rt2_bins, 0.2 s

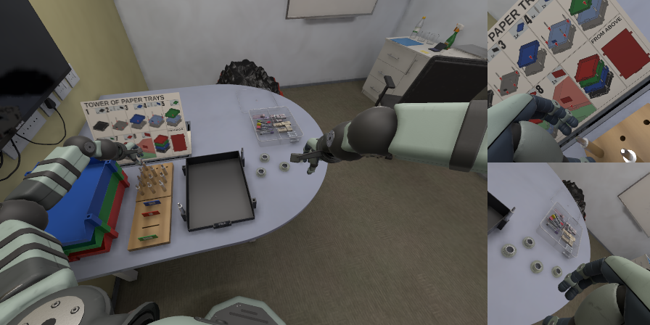R 503 -98 309, 0 -1 -100, 100 10 0, 30, tips 13 18 105, 20 60 105, 5 61 105, -9 34 55. L 575 546 125, 13 -12 -99, -86 -51 -5, 36, tips 12 -15 105, 20 -63 105, 5 -64 105, -8 -34 55. Base. Camera 131 17 707, 65 12 -75, 19 -98 0

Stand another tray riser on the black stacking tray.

0 128 128 128 128 128 128 160 128 128 128 128 128 128 128 128 128 128 128 128 137 140 125 142 141 125 140 128 128 128 128 128 128 128 128 128 128 128 128 128 128 128
